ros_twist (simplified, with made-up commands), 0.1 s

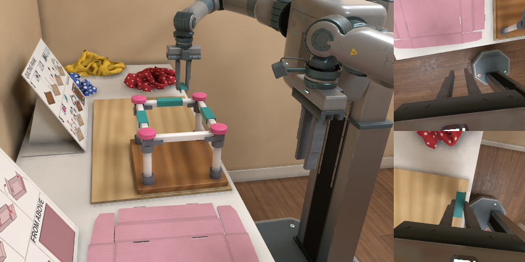R 414 -386 79, 1 0 -100, -100 0 -1, 26. L 313 448 221, 0 0 -100, -2 -100 0, 31. Base. Camera 714 1100 640, -21 -87 -45, -97 22 4

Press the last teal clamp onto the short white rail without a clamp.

right_twist: {linear: {x: 0.011, y: 0.052, z: 0.258}, angular: {x: 0.02, y: -0.03, z: 0.09}}
right_gripper: {position: 0.000}
left_twist: {linear: {x: 0.000, y: 0.000, z: 0.000}, angular: {x: 0.00, y: 0.00, z: 0.00}}
left_gripper: {position: 0.031}
cmd_vel: {linear: {x: 0.000, y: 0.000}, angular: {z: 0.00}}
